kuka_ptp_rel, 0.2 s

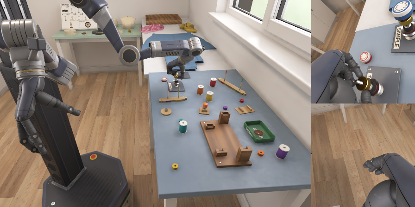R joints -76 39 86 141 -54 -97 63, 346 -274 255, 52 20 -83, -15 -94 -32, 96, tips 15 -12 123, 21 106 124, 4 106 125, -13 107 122, -28 104 102. L joints 7 40 32 54 -52 -109 118, 411 451 59, 0 0 -100, 91 -41 0, 15, tips 18 -26 107, 18 -68 108, 6 -44 74, -10 -40 66, -21 -39 59. Torso joints 652. Base. Camera 713 -522 591, -33 75 -57, 92 40 -1

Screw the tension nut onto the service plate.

L: PTP_REL {A1 -0.15, A2 -0.33, A3 -0.24, A4 0.37, A5 0.03, A6 0.18, A7 -0.62}
L: GRIP(8.1)
L: SET_thumb({thumb_x -0.1, thumb_y -5.0, thumb_z 0.0})
L: SET_index({index_x 0.0, index_y 4.9, index_z 0.1})
L: SET_ring({ring_x 0.0, ring_y 0.1, ring_z 0.9})
